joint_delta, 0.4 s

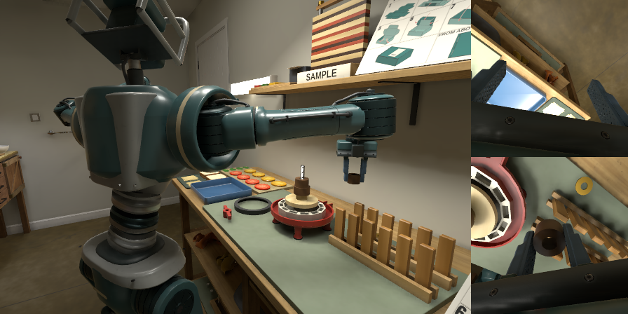R joints 98 63 -99 80 -86 90 0, 502 -428 225, 0 0 -100, 30 -95 0, 36. L joints 144 84 -115 124 -69 111 -137, 302 359 353, 0 0 -100, 0 100 0, 110. Torso joints 489. Base. Camera -351 -561 461, 80 56 -20, 57 -82 -2

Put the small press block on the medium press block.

R537432546606531564449464 B500500500
